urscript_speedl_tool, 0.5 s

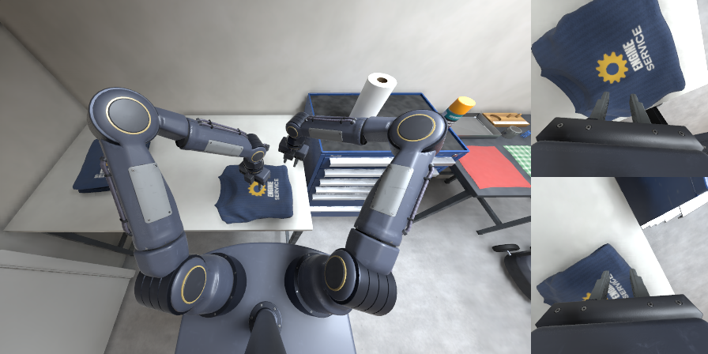R 111 631 484, 0 100 7, 89 3 -45, 36. L -40 635 369, 0 100 0, 84 0 -55, 37. Base. Head 0 57. Camera 1587, 0 84 54, 100 0 0

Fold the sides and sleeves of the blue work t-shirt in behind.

speedl(in_tool([0.008, 0.020, -0.023, 0.00, 0.00, 0.59]), a=5) # right
rq_move(163) # right
speedl(in_tool([0.003, -0.162, 0.014, 0.00, 0.01, 0.62]), a=5) # left
rq_move(161) # left
set_base([0.000, 0.000, 0.000])
set_head([0.00, 0.00])
